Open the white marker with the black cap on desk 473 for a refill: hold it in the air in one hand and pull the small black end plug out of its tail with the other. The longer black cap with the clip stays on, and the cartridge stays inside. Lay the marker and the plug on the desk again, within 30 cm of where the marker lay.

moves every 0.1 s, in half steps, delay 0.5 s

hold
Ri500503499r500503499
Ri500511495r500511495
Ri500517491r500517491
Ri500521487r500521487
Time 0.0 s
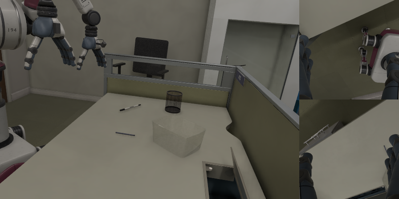C519 R417540442500600500560500580126t500425645i523574647m500574647r477574647e343463421 L427561546500600500440500420126t500576645i523426647m500426647r477426647e385440519

Ri500517489r500517489
Ri500511492r500511492
Ri500507494r500507494
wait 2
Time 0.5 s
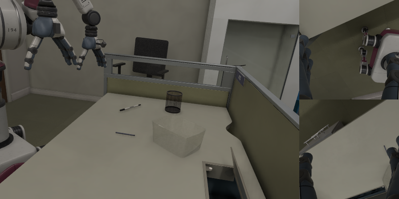C519 R417540442500600500560500580126t500425645i523589639m500574647r477589639e343463421 L427561546500600500440500420126t500576645i523426647m500426647r477426647e385440519

Li500498499r500498499
Li500490495r500490495
Li500486493r500486493
Li500480489r500480489
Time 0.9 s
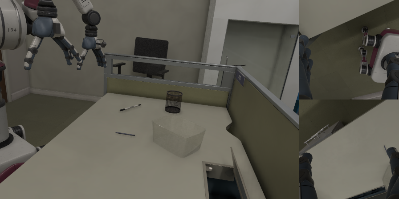C519 R417540442500600500560500580126t500424645i523601630m500574647r477601630e343463421 L427561546500600500440500420126t500576645i523426647m500426647r477426647e385440519

Li500485491r500485491
Li500487491r500487491
Li500491493r500491493
hold
Rt500501500m500499500 Lt500499500m500501500
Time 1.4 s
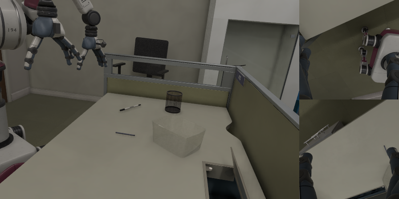C519 R417540442500600500560500580126t500424645i523602629m500574647r477602629e343463421 L427561546500600500440500420126t500576645i523415642m500426647r477415642e385440519

R501504504502500500500t500509500m500491500 L504502499500504500500t500491500m500509500
R504512509503498497500t500512500m500488500 L507504496500508500500t500488500m500512500
R510520516507496494500t500511500m500489500 L515506495500516500500t500489500m500511500
R514528524511494493500t500509499m500490499 L524510490502526500500t500491499m500511499
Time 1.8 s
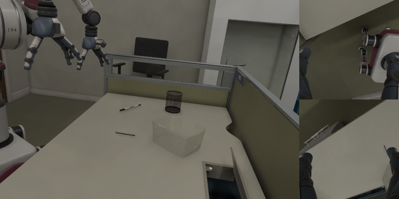C519 R417540442500600500560500580126t500424645i523602629m500574647r477602629e343463421 L427561546500600500440500420126t500576645i523399631m500426647r477399631e385440519

R514532527513492493500t500507499m500489499 L532514487502534498500t500493500m500511500
R514532526511492493500t500506500m500489500 L537516483502542498500t500494500m500511500
R511524520509496494500t500506500m500488500 L539516483500544498500t500494500m500512500
R507516515505498497500t500507500m500487495 L541516482500544500500t500493500m500512496
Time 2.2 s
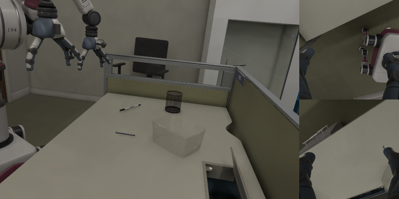C519 R418542444501600502559498580112t500434646i523602629m500563647r477602629e344464420 L428561545500600500437500423113t500567646i523398630m500436647r477398630e387441520

R504510509503498497500t500508500m500488491 L542516484502546498500t500492499m500512491
R504510507504498499500t500509500m500487485 L542518484502546498500t500491500m500513485
R504508507504498499500t500509498m500489488 L541518482500546498500t500491499m500511488
R504508507503498497500t500509495m500490493 L541518482500544498500t500491495m500503493
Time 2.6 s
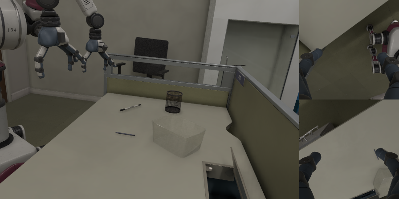C519 R421548449506599510555488583092t500442645i523602629m500551647r477602629e346468418 L435564542501600501418501443092t500559646i523398630m500449647r477398630e393442523

R504508507503498497500t500510492m500490498 L542516484500544498500t500491492m500503498
R504508507504498499500t500510489m500487499 L539516483500546498500t500491489m500502499
R504510507504498499500t500512488 L539518483499546496500t500488489m500499500
R504510507503498497500t500510491m500495500 L541518482499544496500t500491497i500501501m500508497r500501501
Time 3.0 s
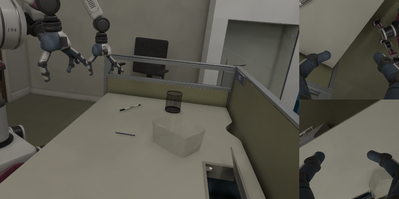C519 R422551451507599513554485583066t500450645i523602629m500533635r477602629e347470417 L444568539502600501404502474066t500550645i523398630m500466635r477398630e400445526

R504508507503498497500t500508495m500497500 L539518483500544498500t500501500i500500499m500501500r500500499
R504508507504498499500t500506498 L539516483500544498500t500500497
R504510507504498499500t500506500 L540518485499544496500t500500496
R504510507503498497500t500508500 L542518484499546496500t500497496
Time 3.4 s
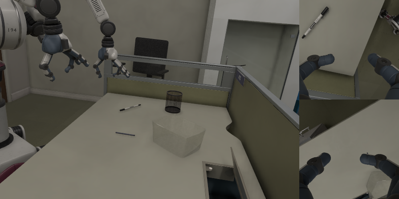C519 R423552453508598516552482583040t500463636i523602629m500521631r477602629e347471417 L453572535503600500400503508050t500538637i523398630m500470631r477398630e407449530

R504508507 L537516483500542498500t500499500i500497497m500505498r500497497
R504506507504498499500t500505500 L532514487500536498500t500494499i500499499m500513495r500499499
R503506505t500504500 L524510490500528498500t500497499i500496496m500502499r500496496e518518506
Rt500499500 L517506494500520498500t500500499m500495501r500498498e511512504
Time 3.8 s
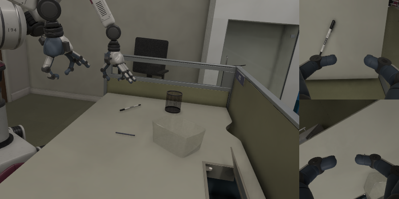C519 R424554455510598519550479584026t500472629i523602629m500516630r477602629e348473416 L462576531505600498408505540044t500533632i523401632m500472631r477401632e414453533

R500502502t500502499i500499501m500494498r500499501 L509502496498510498500m500492503e507506503
Rt500503500i500501500m500500501r500501500 L503502497e503502503
Rt500504498i500499501m500496498r500499501 L500500500500500500500i500495495
Rt500502500i500501500m500503501r500501500 Lm500499500
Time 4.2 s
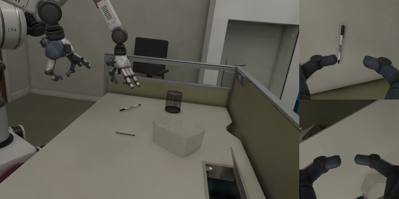C519 R425556456511597521549476584019t500479629i523602629m500516630r477602629e349474416 L469579528505600496424506565034t500530629i523403634m500479628r477403634e419458535

hold
hold
L504512501t500493500m500505500r500493494
L511526502t500487500m500512500
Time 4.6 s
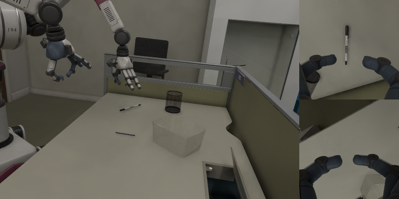C519 R425556457511597521549476584015t500481629i523603629m500514630r477603629e349475416 L471580527506600495429507570041t500531629i523403634m500472631r477404635e420459536

L517544504500498500500m500512500
L524560505t500497499i500496496m500505498r500497497
L526566506500498500500t500502500i500495496m500502500r500497497
L526564506500498500500t500501500m500502500
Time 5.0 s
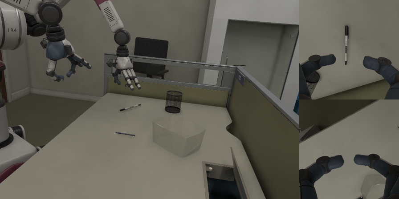C519 R425556457511597521549476584016t500482629i523603629m500516630r477603629e349475416 L471580527506600495429507570042t500531629i523402633m500471631r477404635e420459536

L519550504500498500500t500498500
L513532503t500495500r500497497
L506514501t500496498i500499499m500506497r500498498
Lt500491496i500502502m500514493r500501500
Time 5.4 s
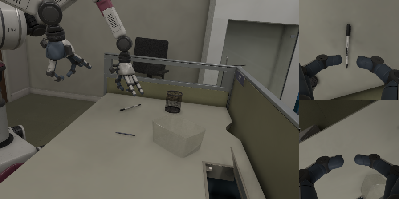C519 R425556457511597521549476584016t500482629i523603629m500516631r477603629e349475416 L475590528505600496428507569022t500521629i523402633m500482630r477400632e427469536

L500500500t500499499i500499499m500502499r500496497
Lt500495499i500501500m500505499r500498498
L500502502t500502502i500497497m500492504r500493494
L502508502r500496496
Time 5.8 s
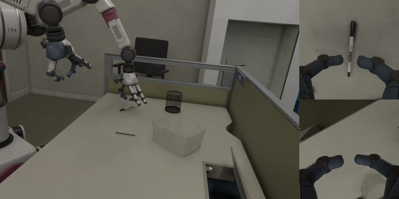C519 R425556457511597521549476584016t500482629i523603629m500516631r477603629e349475416 L479600528505600496427506568018t500520629i523399630m500484630r477401632e431476536

L503518503i500497498
L503530505i500497498r500498498
L504538507i500497497m500499501
L503536505
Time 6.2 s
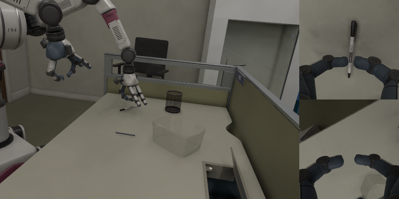C519 R425556457511597521549476584016t500482629i523603629m500516631r477603629e349475416 L479600528505600496427506568007t500516627i523401633m500491627r477402633e432476536

L503530503i500498498
L500520502i500496497
L500512500
L500506500i500498498
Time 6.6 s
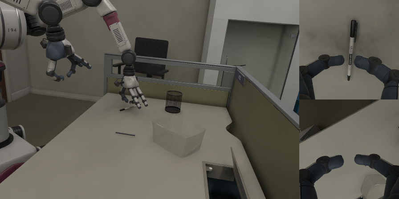C519 R425556457511597521549476584016t500482629i523603629m500516631r477603629e349475416 L480605529505600496427506568015t500517629i523399631m500485630r477398629e434481536

hold
hold
L500504500t500500501
L500506500
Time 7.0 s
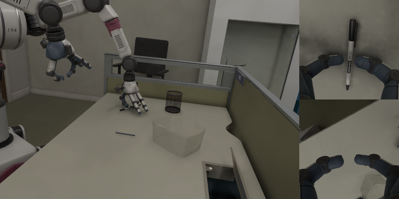C519 R425556457511597521549476584016t500482629i523603629m500516631r477603629e349475416 L480610530505600496427506568016t500518629i523399630m500484631r477397629e436485537

hold
L502506500
hold
Lt500501502
Lt500497502m500504500
Lt500496501m500505500
Lm500505500
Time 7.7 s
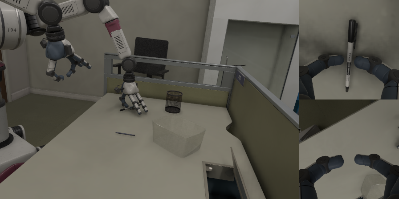C519 R425556457511597521549476584016t500482629i523603629m500516631r477603629e349475416 L480611530505600496427506568015t500517628i523397629m500484631r477397629e436485537

Lt500497501m500505500
Lm500505500
Lt500498501m500505500
Lt500502501m500501500
Lt500497498i500502502m500508495r500503502
Lt500492495i500506505m500515489r500506505
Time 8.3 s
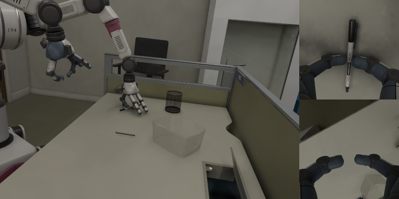C519 R425556457511597521549476584016t500482629i523603629m500516631r477603629e349475416 L480611530505600496427506568006t500513628i523397629m500489631r477397629e436485537

Lt500488492m500520484r500506505
Lt500488493i500506505m500518487r500506505
L500498500t500487493i500506505m500519487r500506505
L500492500i500506505r500507505
R503506503502498498500 L502482502t500488493i500507505r500507504
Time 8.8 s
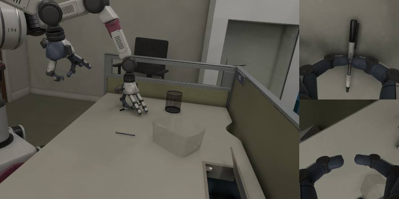C519 R425556457511597521549476584016t500482629i523603629m500516631r477603629e349475416 L480611530505600496427506568001t500512627i523399631m500494629r477400631e436485537

R506512509505498497500 L502470502500498500500m500520486r500507504
R510520518507496496500 L499460494500492502500r500507504
R516526523509496496500 L497456486500484502500i500502501r500507504
R516530527511494495500 L492460475503472503500i500502501r500507504
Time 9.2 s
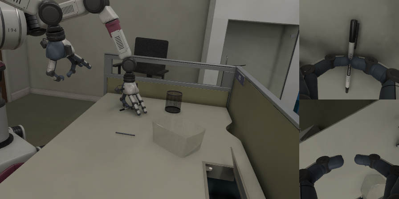C519 R425556457511597521549476584016t500482629i523603629m500516631r477603629e349475416 L480611530505600496427507568000t500511627i523406637m500493629r477407637e436485537

R516530527511494495500 L490468463505460505500i500503501m500520485r500506503
R516528523511494495500 L487478454506452507500i500503502
R515526521509494496500 L487488450504444509500i500504502r500503501
R513524522509496496500 L484492446502442510500i500504502
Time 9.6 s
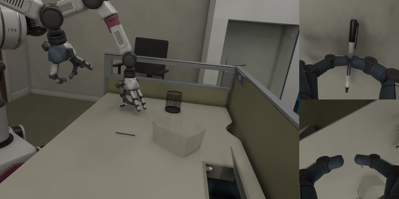C519 R427560460513596526546471584016t500482629i523603629m500516631r477603629e351478415 L480603529505600496423506564000t500511627i523412640m500493630r477416642e433479535

R513522520509496496500 L484492446502442510500
R513522520509496496500 L483492444502442510500i500503501
R513522520509496496500 L484492446502440510500
R513522520507496496500 L486492448500440508500i500503501
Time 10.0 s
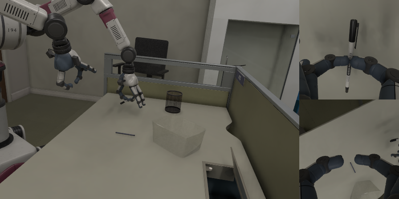C519 R431566465514593534541463583016t500482629i523603629m500516631r477603629e354486415 L477597520500600501406500534000t500511627i523415642m500493630r477422645e428477522

R513522520507496496500 L484492446498442509500e481512461
R513524520509496496500 L484492446496442509500
R513524520510496498500 L484492446496440509500
R513522520510496498500 L484492446496440509500
